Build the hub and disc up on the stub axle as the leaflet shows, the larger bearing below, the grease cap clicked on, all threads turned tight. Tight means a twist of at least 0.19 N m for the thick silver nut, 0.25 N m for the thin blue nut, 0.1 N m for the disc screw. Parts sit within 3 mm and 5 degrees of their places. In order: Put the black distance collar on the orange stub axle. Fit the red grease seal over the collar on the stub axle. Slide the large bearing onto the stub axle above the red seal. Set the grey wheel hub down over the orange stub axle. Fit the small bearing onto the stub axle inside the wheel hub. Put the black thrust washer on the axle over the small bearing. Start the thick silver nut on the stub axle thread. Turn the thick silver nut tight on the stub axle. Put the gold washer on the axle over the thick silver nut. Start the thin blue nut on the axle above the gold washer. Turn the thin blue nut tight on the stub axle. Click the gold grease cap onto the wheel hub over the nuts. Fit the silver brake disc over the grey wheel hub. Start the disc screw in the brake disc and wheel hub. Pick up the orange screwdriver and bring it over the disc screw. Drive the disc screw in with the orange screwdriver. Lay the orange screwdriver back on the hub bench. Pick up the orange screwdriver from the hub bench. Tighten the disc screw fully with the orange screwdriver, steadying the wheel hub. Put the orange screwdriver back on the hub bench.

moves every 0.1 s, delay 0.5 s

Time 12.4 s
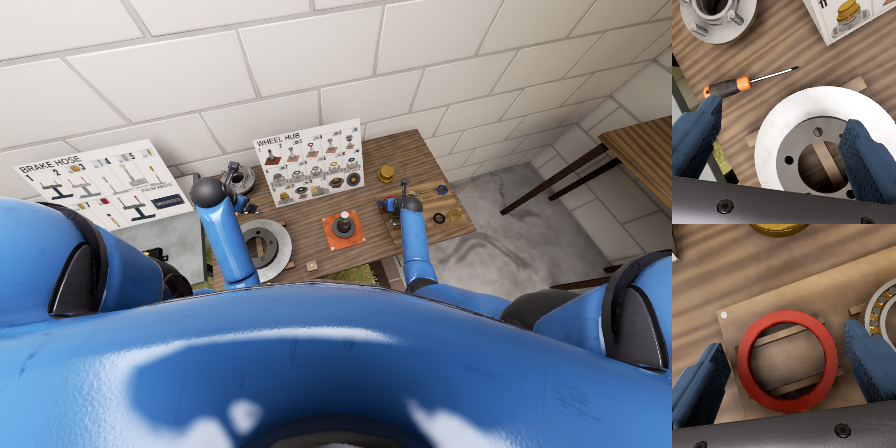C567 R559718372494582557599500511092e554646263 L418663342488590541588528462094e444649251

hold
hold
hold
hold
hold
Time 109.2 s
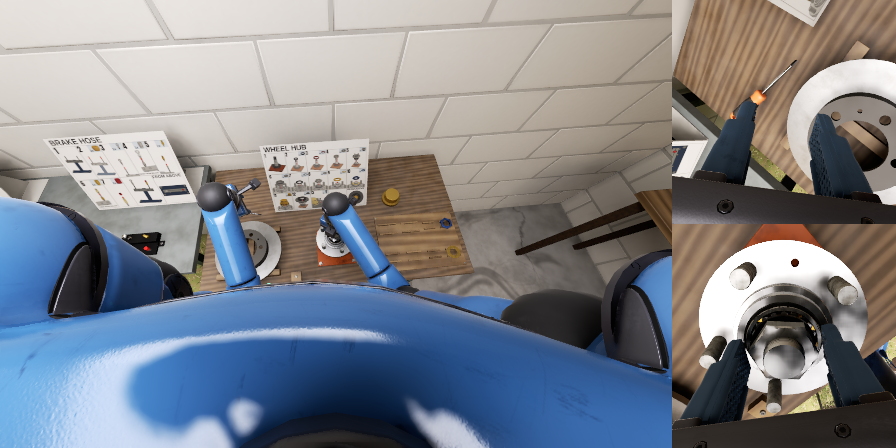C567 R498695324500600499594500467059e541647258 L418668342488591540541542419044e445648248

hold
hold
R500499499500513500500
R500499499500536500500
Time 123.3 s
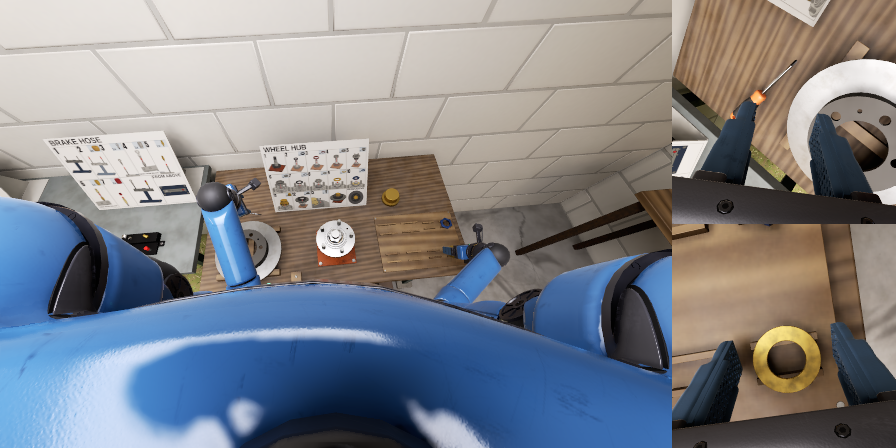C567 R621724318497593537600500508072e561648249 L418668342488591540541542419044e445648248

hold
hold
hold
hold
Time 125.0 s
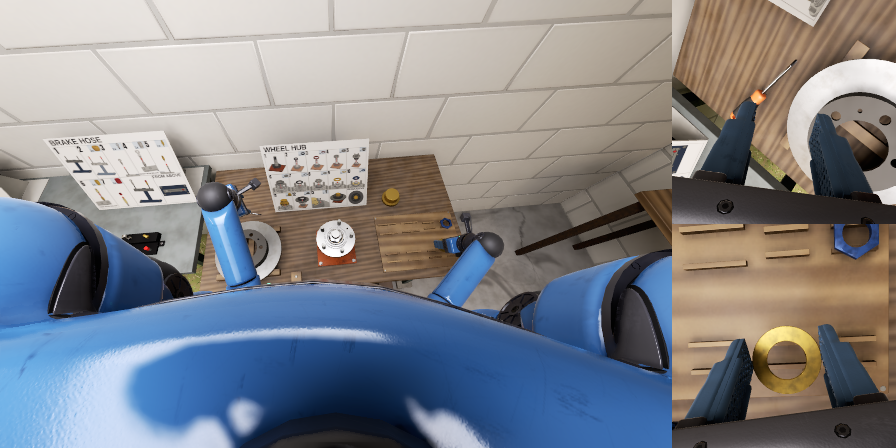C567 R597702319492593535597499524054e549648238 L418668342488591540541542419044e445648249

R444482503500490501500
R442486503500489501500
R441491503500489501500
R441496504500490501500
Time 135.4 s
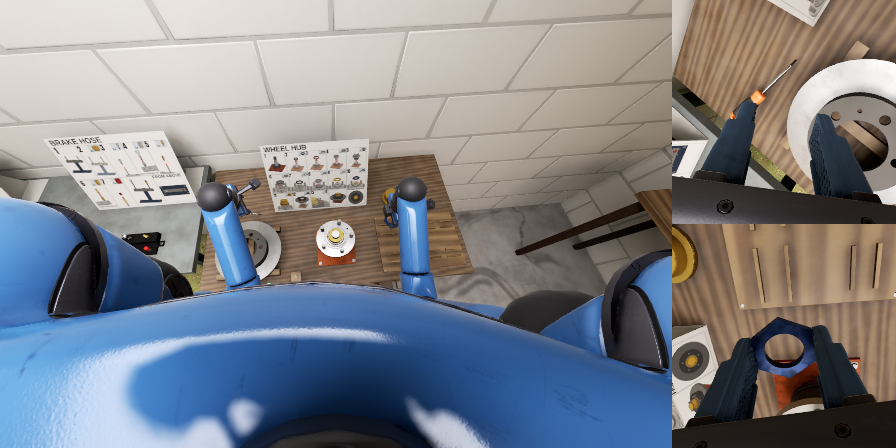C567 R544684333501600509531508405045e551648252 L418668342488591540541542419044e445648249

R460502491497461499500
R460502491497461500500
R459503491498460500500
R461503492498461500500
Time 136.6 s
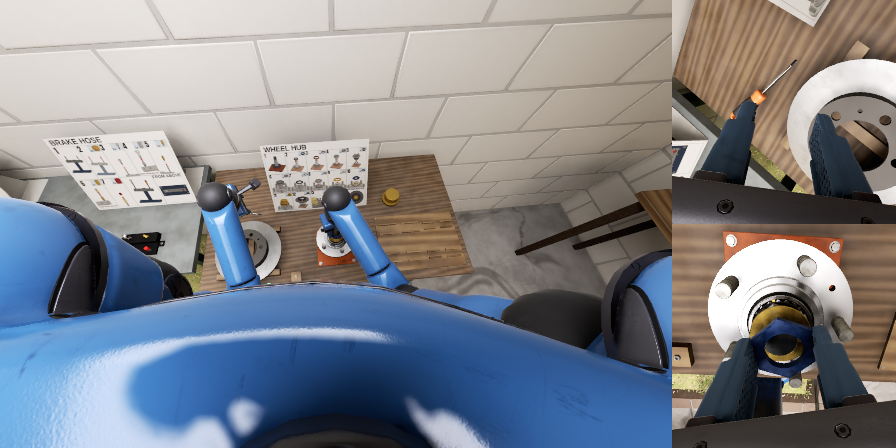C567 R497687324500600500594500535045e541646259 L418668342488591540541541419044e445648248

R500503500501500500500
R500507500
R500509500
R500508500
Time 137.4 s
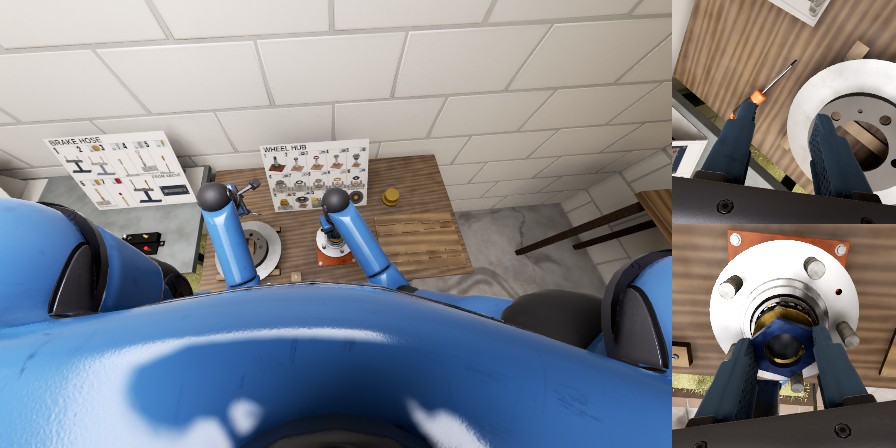C567 R497690324500600501594500535045e541646258 L418668342488591540541541419044e445648248

R500501500500554500500
R500501500500555500500
R500500500500555500500
R500500500500555500500
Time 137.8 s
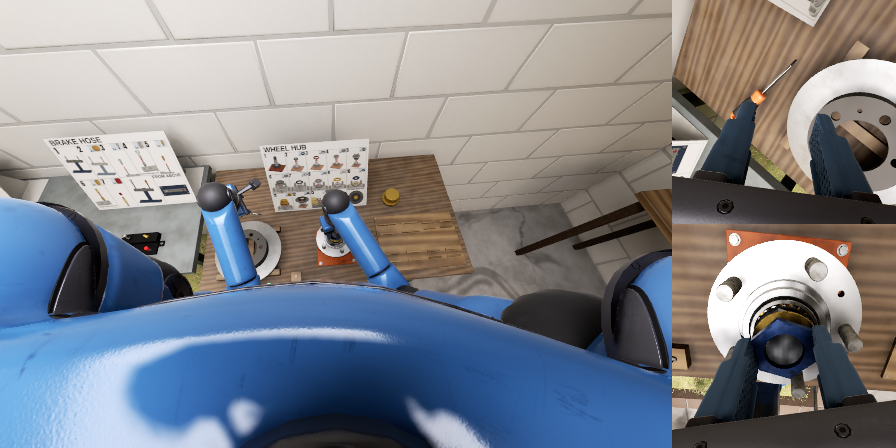C567 R497691324500600501595500531045e541646258 L418668342488591540541542419044e445648249

R499500500500555500500
R499500500500554500500
R499500501500554500500
R499500501500555500500
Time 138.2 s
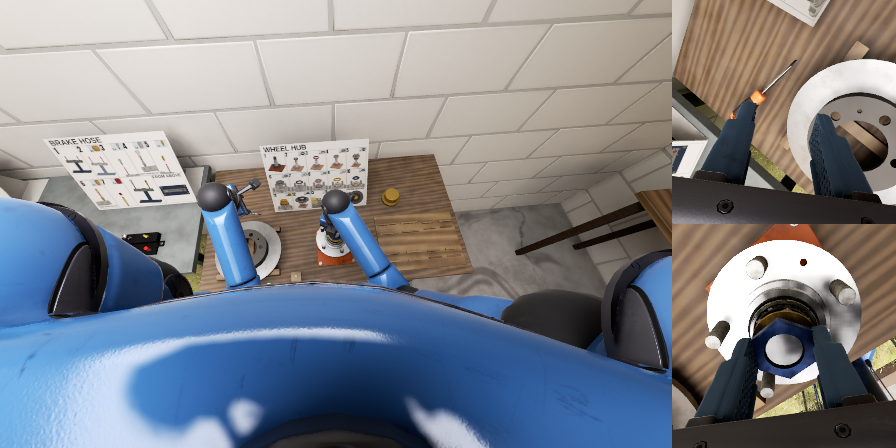C567 R497691324500600501582500443045e541646258 L418668342488591540541542419044e445648249

R499500501500555500500
R499500502500554500500
R499500502501554500500
R499500502501554500500
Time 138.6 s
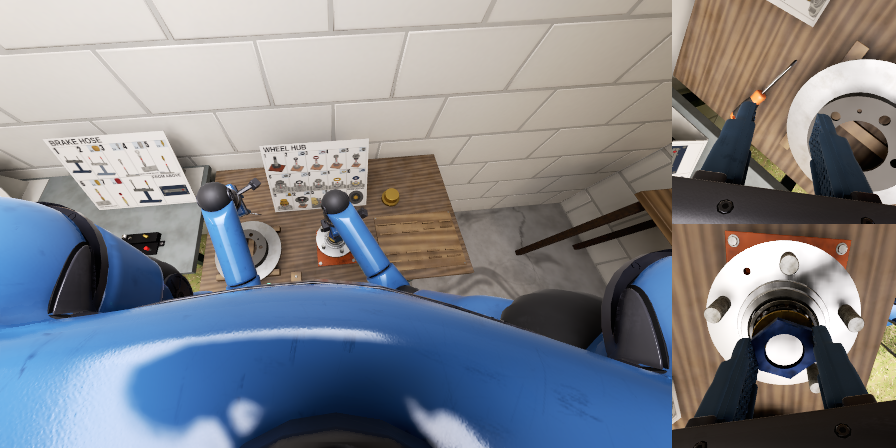C567 R497691324500600500523500403045e541646258 L418668342488591540541542419044e445648249

R499500502501554500500
R499500503501555500500
R499500503501555500500
R500500503501554500500
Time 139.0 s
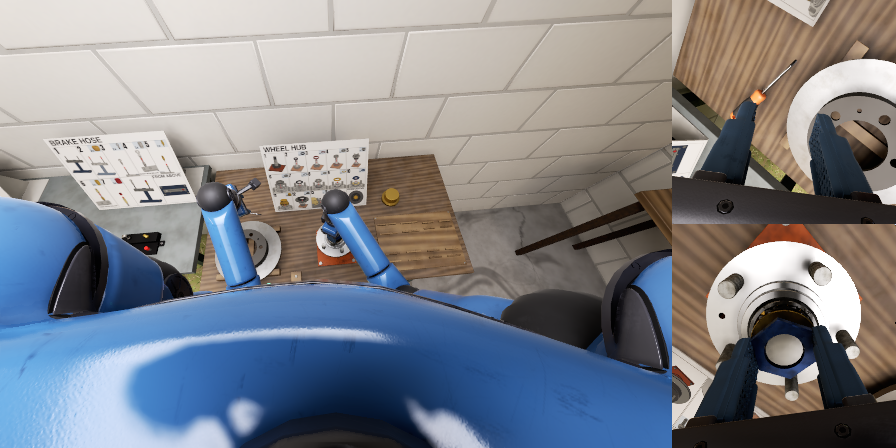C567 R498691324500600500435500424045e541646258 L418668342488591540541542419044e445648249

R500500503501554500500
R500500503501555500500
R501500503501555500500
R501500503501554499500
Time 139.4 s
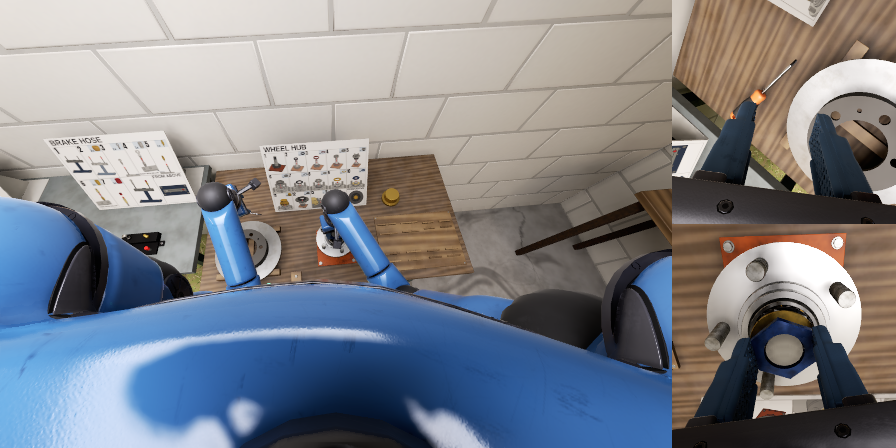C567 R497691323500600500401500487045e541646258 L418668342488591540541542419044e445648249

R501500502501554499500
R501500502501555499500
R501500502500555499500
R501500502500554499500
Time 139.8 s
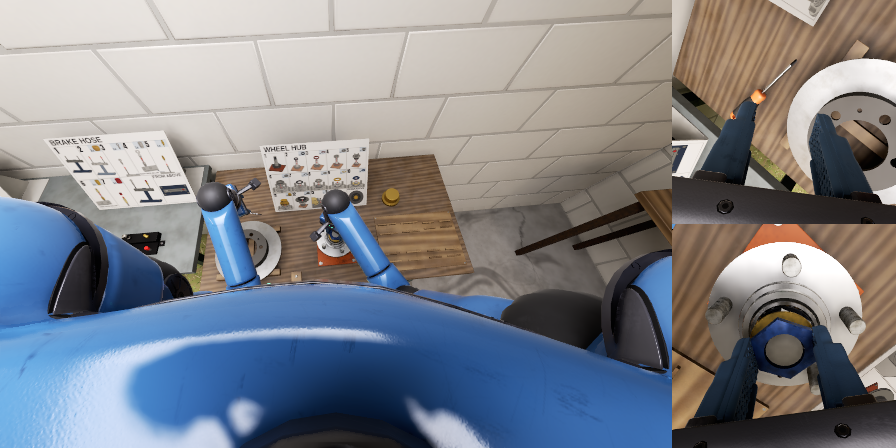C567 R497691323500600500430500572045e541646258 L418668342488591540541542419044e445648249

R502500501500554499500
R502500501500551499500
R501500501500532499500
hold
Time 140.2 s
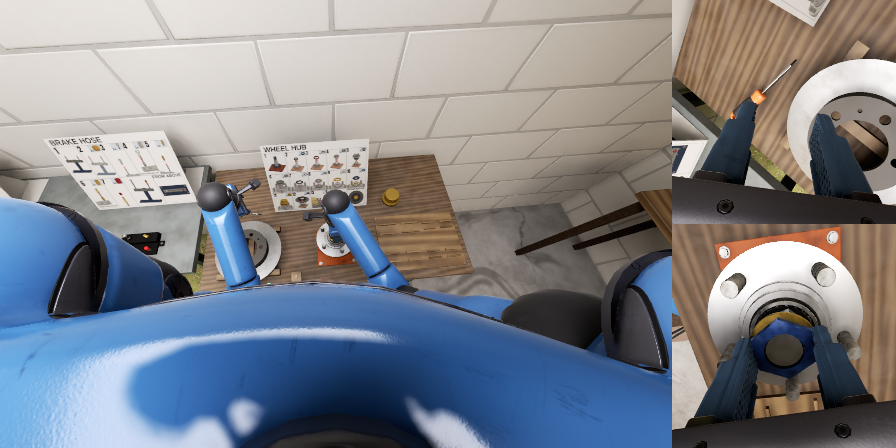C567 R497691323500600500496500600045e541646258 L418668342488591540541542419044e445648249

hold
hold
R501500501500500499513
hold
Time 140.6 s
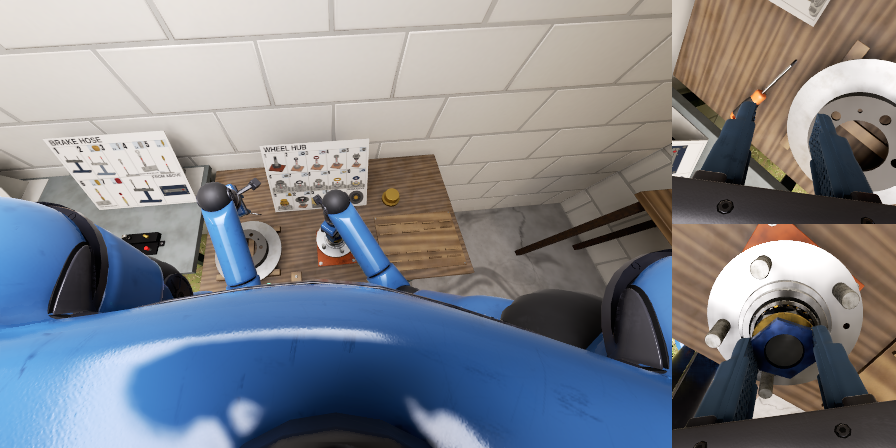C567 R497691324500600500568500573045e541646258 L418668342488591540541541419044e445648249

hold
R501500500
R500500500500496500500
R500500500500476500500
R500500499500454500500
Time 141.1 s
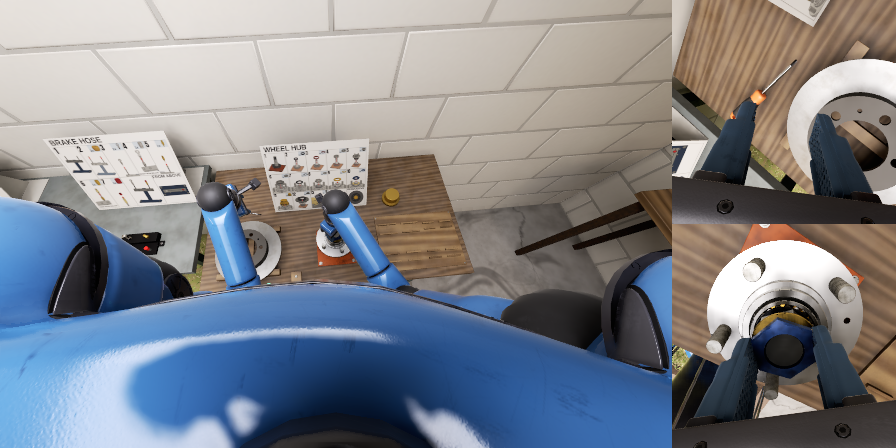C567 R497691324500600500569500572049e541646258 L418668342488591540541542419044e445648249

R500499499500445500500
R500499500500443500500
R500500500500443500500
R500500500500443500500
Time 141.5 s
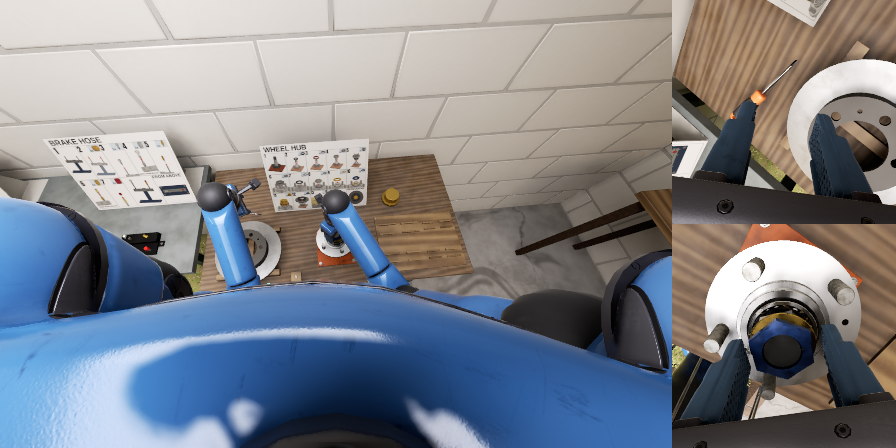C567 R497692324500600500557500582058e541646258 L418668342488591540541541419044e445648248

R500500500500443500500
R500500500500443500500
R500500500500444499500
R500500500500444499500
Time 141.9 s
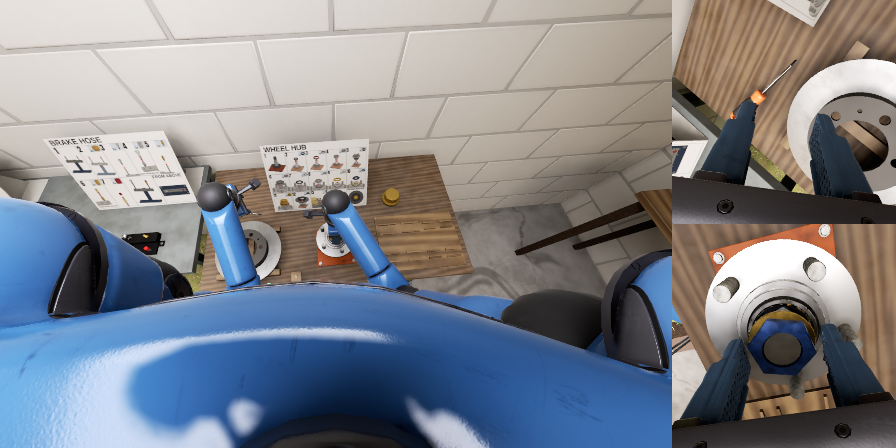C567 R497691324500600500475500597058e541646258 L418668342488591540541542419044e445648249

R500499500499443500500
R500499500499443500500
R500500500500444500500
R501500499500443500500
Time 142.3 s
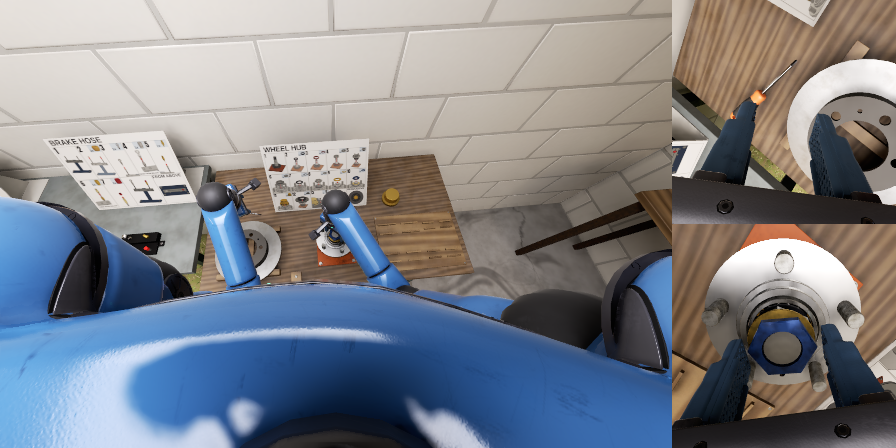C567 R497692324500600500410500543058e541646258 L418668342488591540541542419044e445648249

R501500499500443500500
R500500500500443500500
R500500500500443500500
R500500500500443500500
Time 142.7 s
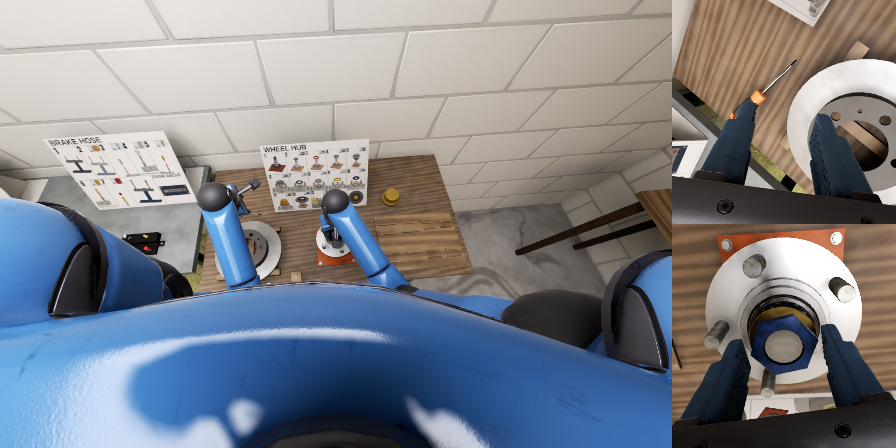C567 R497691324500600500409500458058e541646258 L418668342488591540541541419044e445648248

R500500500500443500500
R500499500500444500500
R500499500500444500500
R500500500500443500500
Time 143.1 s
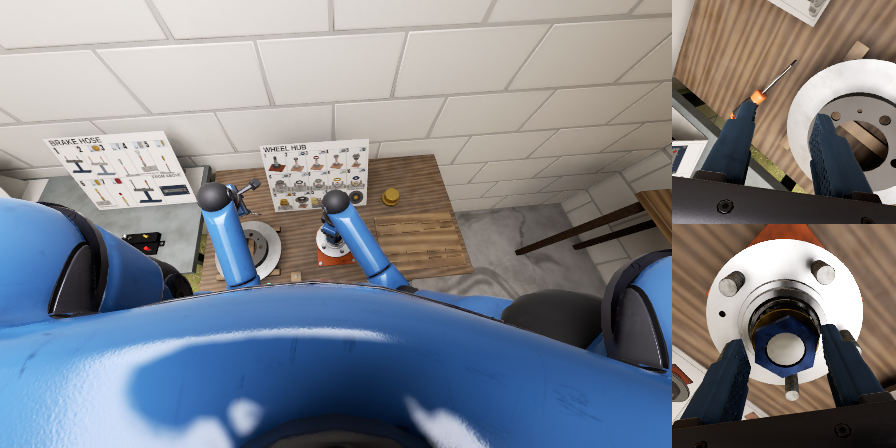C567 R498691324500600500474500403058e541646258 L418668342488591540541542419044e445648249

R500500500500443500500
R500500500500447500478
R500500500500467500500
R500500500500489500500
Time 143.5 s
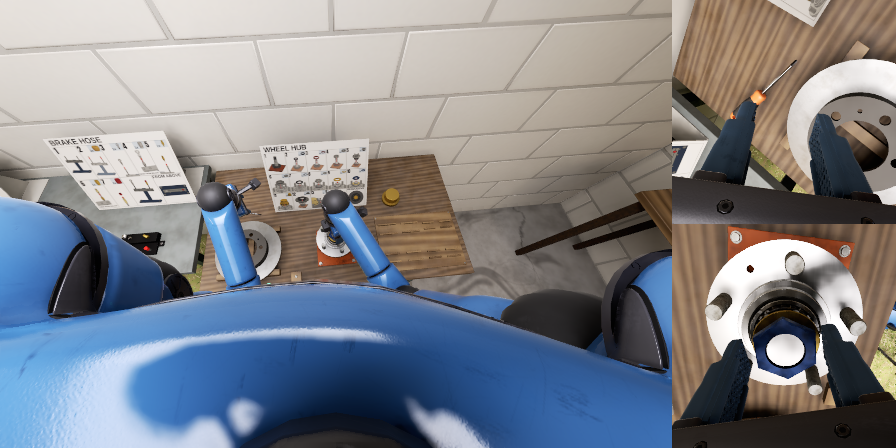C567 R498691324500600500557500418058e541646258 L418668342488591540541542419044e445648249

hold
hold
hold
R500499500500504500500
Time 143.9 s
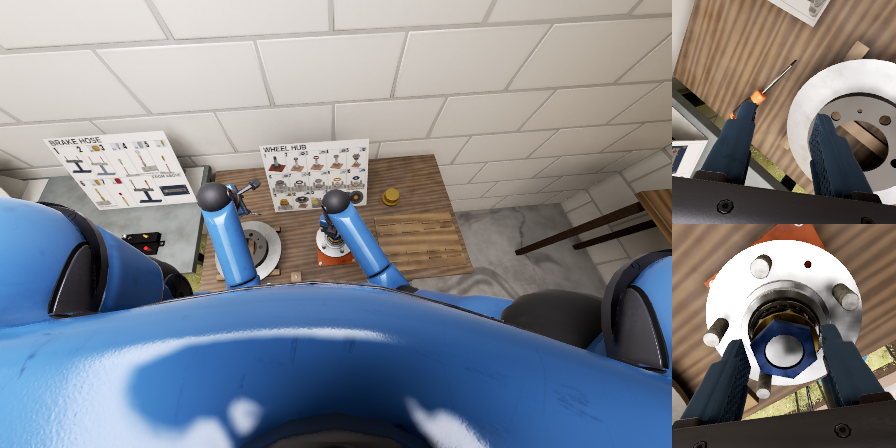C567 R498692324500600500597500475052e541646258 L418668342488591540541542419044e445648249

R500499500500524500500
R500499500500546500500
R500499500500555500500
R499499500500557500500
R499499500500557500500
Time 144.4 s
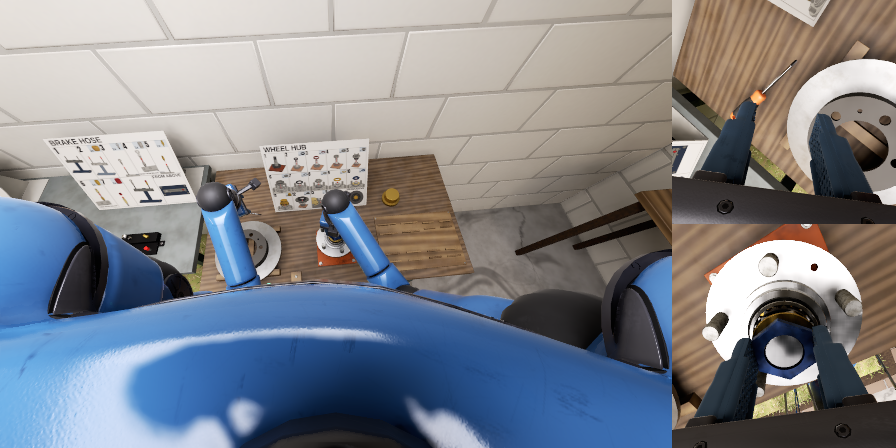C567 R498692324500600500597500476045e541646258 L418668342488591540541542419044e445648249

R499499500500557500500
R499499501500557500500
R499499501500557500500
R499499501500557500500
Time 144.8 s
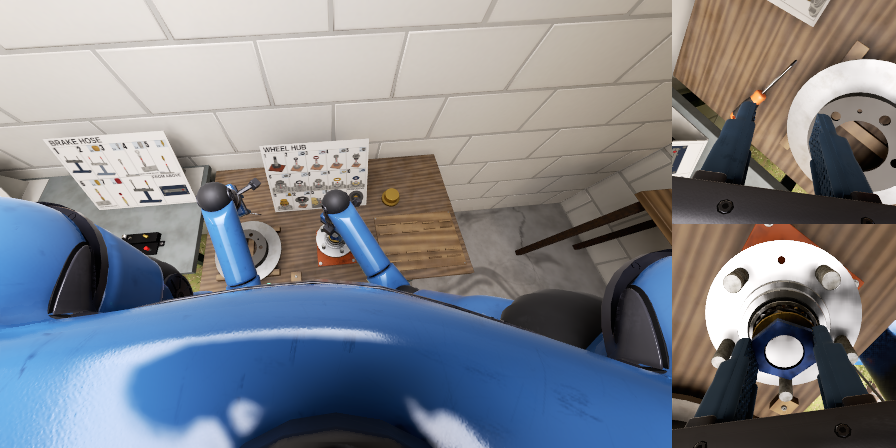C567 R498692324500600500569500427045e541646258 L418668342488591540541542419044e445648249

R499499502500557500500
R499499502500557500500
R499499502500557500500
R499499503500557500500
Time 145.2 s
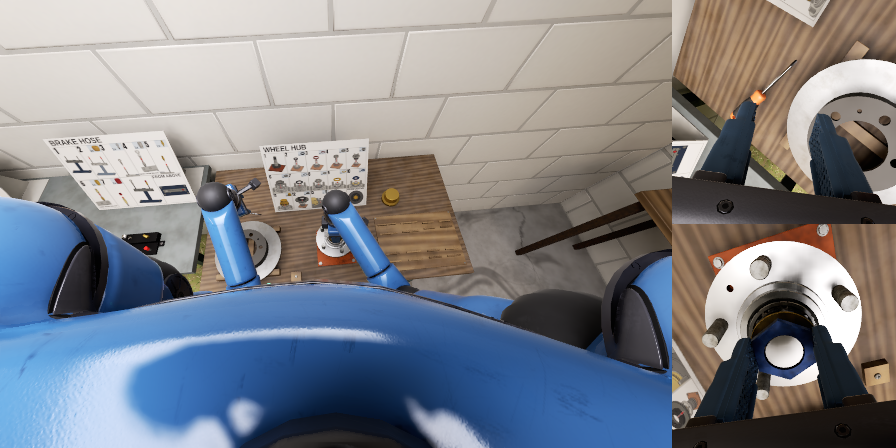C567 R498692323500600500477500403045e541647258 L418668342488591540541542419044e445648249

R500499503500556500500
R500499503500557500500
R500499503500558499500
R501499503500557500500
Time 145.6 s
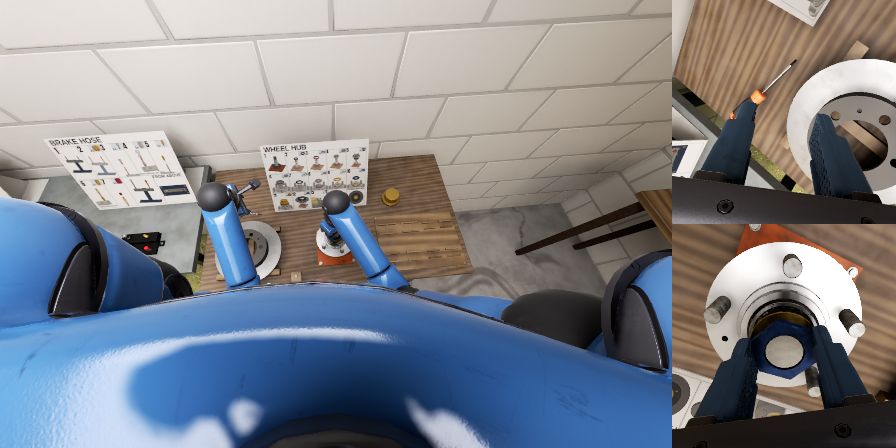C567 R498692323500600500416500445045e541647258 L418668342488591540541542419044e445648249

R501499503500557500500
R501499503500557499500
R501499502500557500500
R502499502500557500500
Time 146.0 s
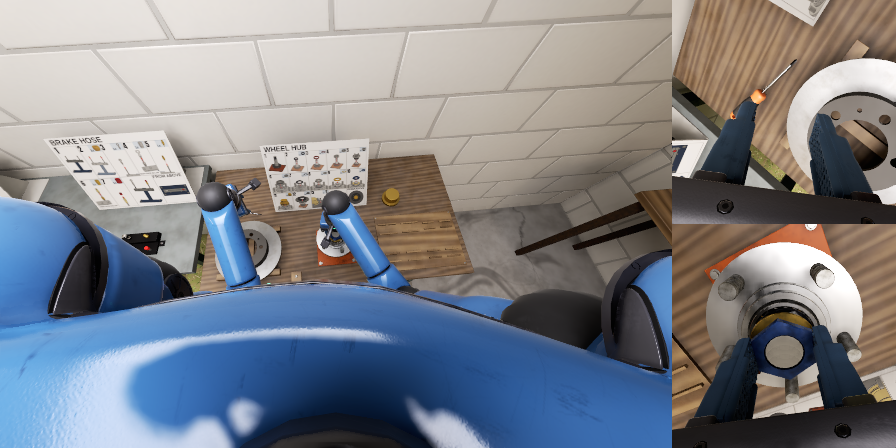C567 R498692323500600500408500539045e541647258 L418668342488591540541542419044e445648249

R502499502500557500500
R502499501500557500500
R502499501500553500500
R502499501500533500500
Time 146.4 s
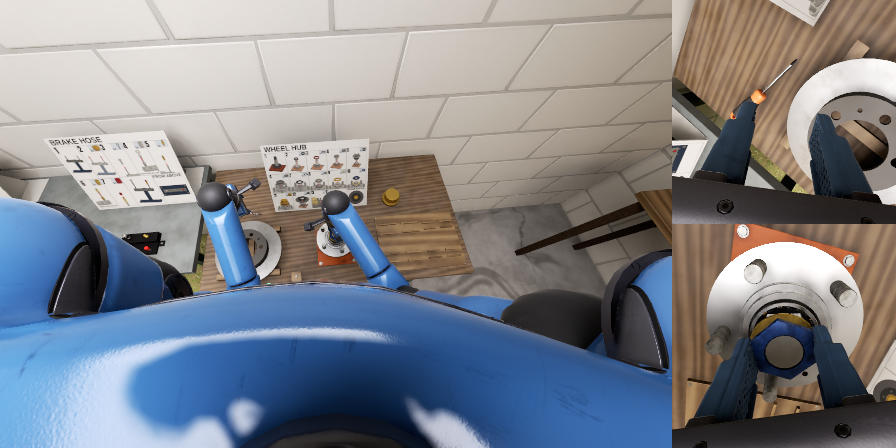C567 R497692323500600500460500592045e541647258 L418668342488591540541542419044e445648249

hold
hold
hold
R502499500500500500513
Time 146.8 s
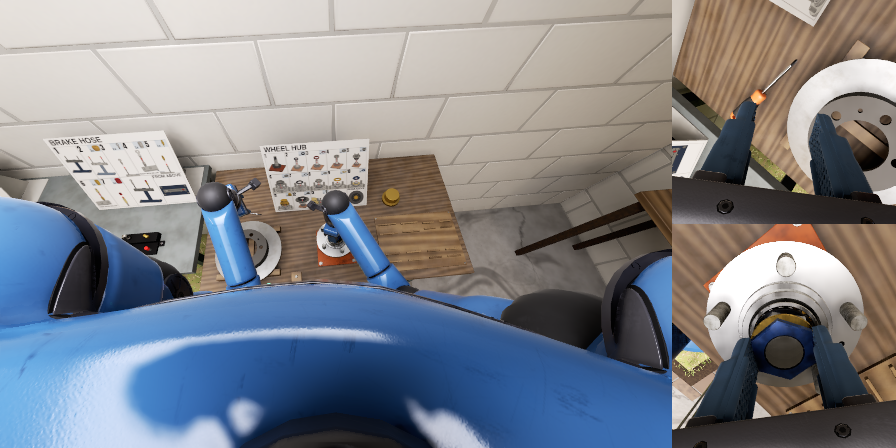C567 R497692324500600500554500584045e541646258 L418668342488591540541541419044e445648249

hold
hold
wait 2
R500500500
R499500500500487500500
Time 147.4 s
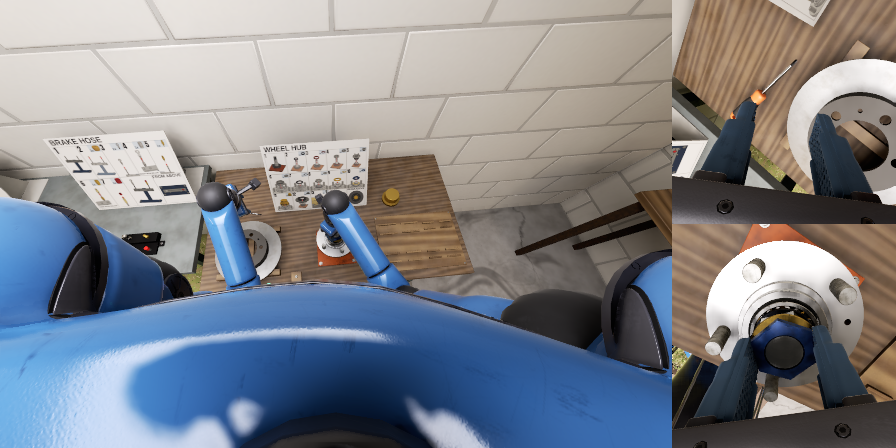C567 R497692324500600500569500572045e541646258 L418668342488591540541541419044e445648249

R499500500500464500500
R500499500500448500500
R500499500500444500500
R500500500500443500500
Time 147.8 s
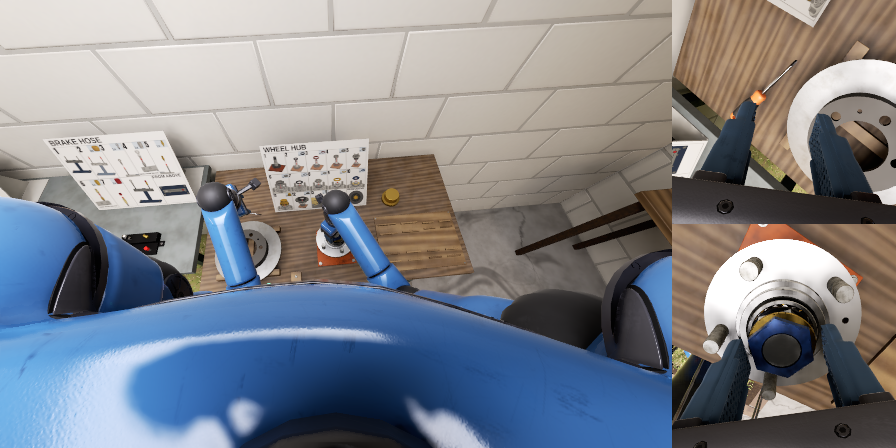C567 R498692324500600500569500573058e541646258 L418668342488591540541542419044e445648249

R500500500500443500500
R500500500500443500500
R500500500500443500500
R500500499500444499500
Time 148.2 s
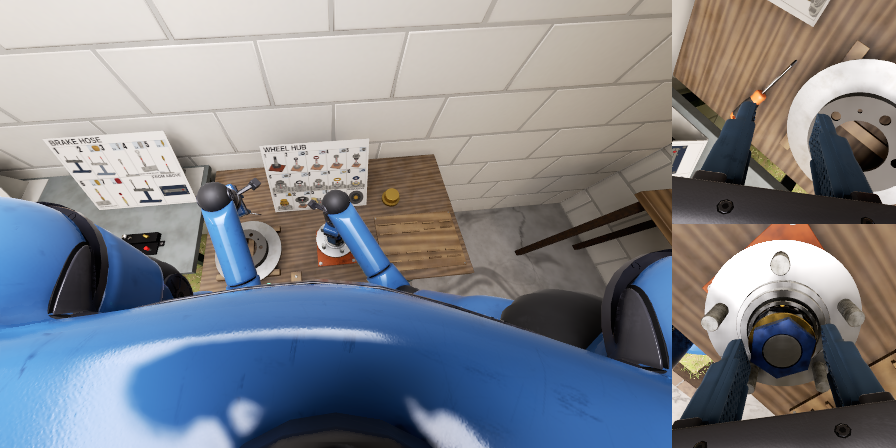C567 R498692324500600500518500598058e541646258 L418668342488591540541541419044e445648248

R500499499500444499500
R500499500500443500500
R500500500500443500500
R501500500499443500500
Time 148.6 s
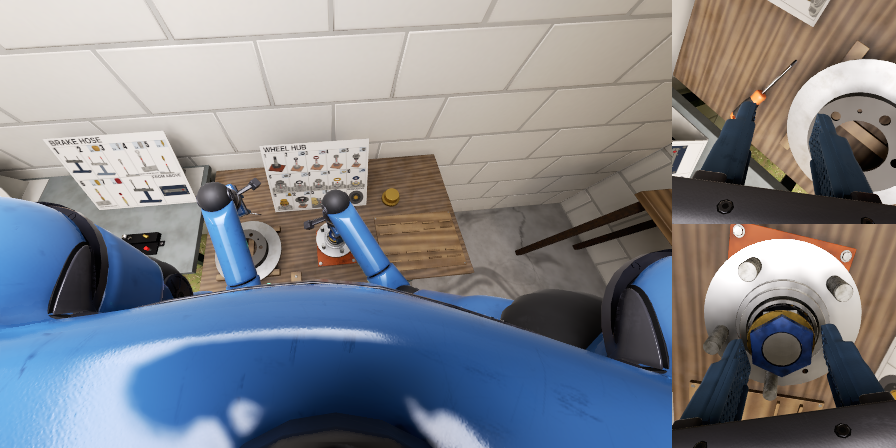C567 R497692324500600500444500583058e541646258 L418668342488591540541542419044e445648249

R500500500499443500500
R500500500500444500500
R500500500500443500500
R500499500500443500500
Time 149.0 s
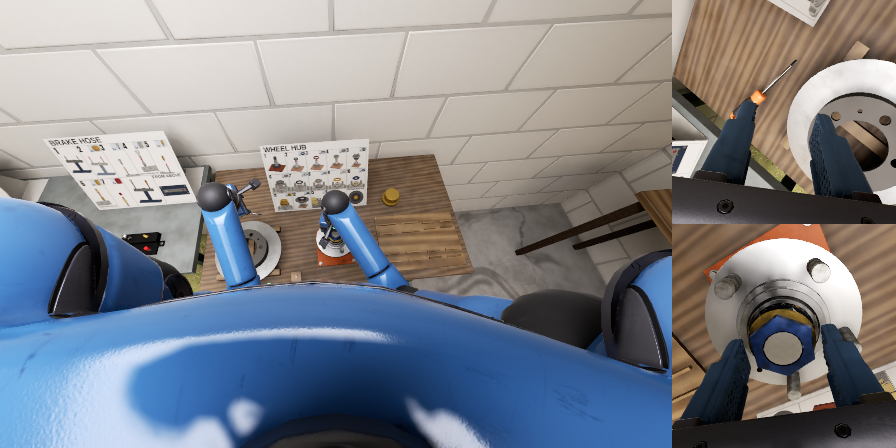C567 R497692324500600501400500500058e541646258 L418668342488591540541542419044e445648249

R500499500500443500500
R500500500500443500500
R500500500500444500500
R500500500500444500500
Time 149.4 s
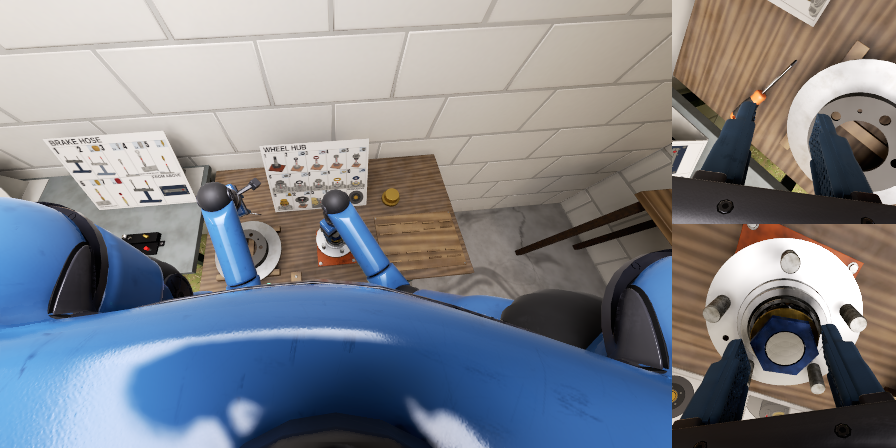C567 R498692324500600500428500431058e541646258 L418668342488591540541541419044e445648248

R500500500500443500500
R500500500500443500500
R500499500500443500500
R500499499500456500478
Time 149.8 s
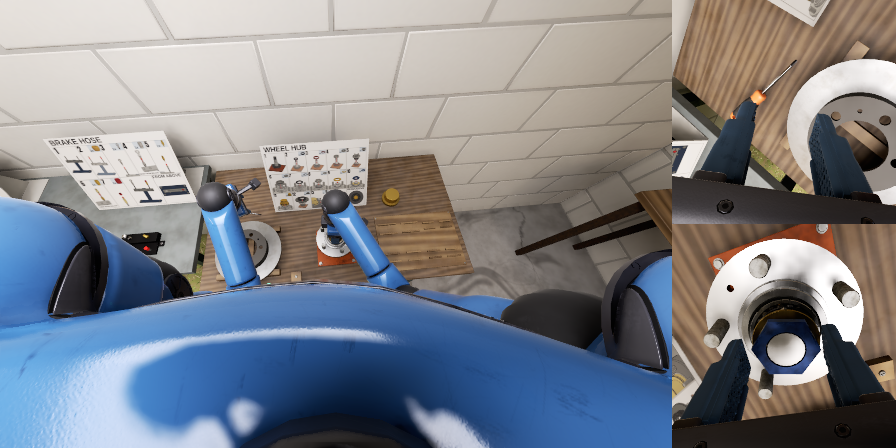C567 R497692324500600500517500402058e541646258 L418668342488591540541542419044e445648249

R500500499500480500500
R500500500500495500500
hold
hold
